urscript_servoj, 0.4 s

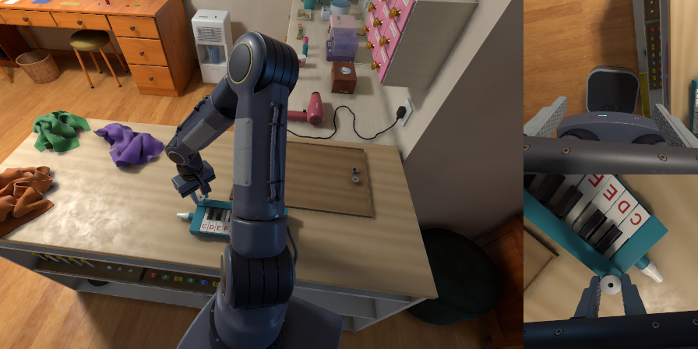R joints 59 27 29 115 -49 40 -147, 344 -412 854, 0 0 -100, 47 88 0, 25. L joints -37 18 3 86 -16 89 42, 375 43 1174, 0 0 -100, 0 -100 0, 110. Torso joints 527. Base. Head -68 52. Camera 0 -72 1534, 23 -57 -79, -93 -37 0
servoj([1.0250, 0.4746, 0.5123, 2.0001, -0.8607, 0.7063, -2.5708]) # right
rq_move(198) # right
servoj([-0.6504, 0.3106, 0.0471, 1.5059, -0.2802, 1.5577, 0.7340]) # left
rq_move(0) # left
set_torso([0.527])
set_base([0.000, 0.000, 0.0000])
set_head([-1.1897, 0.9034])

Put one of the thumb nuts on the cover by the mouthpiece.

servoj([1.0252, 0.4779, 0.5091, 2.0031, -0.8676, 0.6994, -2.5711]) # right
rq_move(255) # right
servoj([-0.6511, 0.3094, 0.0474, 1.5071, -0.2802, 1.5575, 0.7346]) # left
set_base([0.000, 0.000, -0.0001])
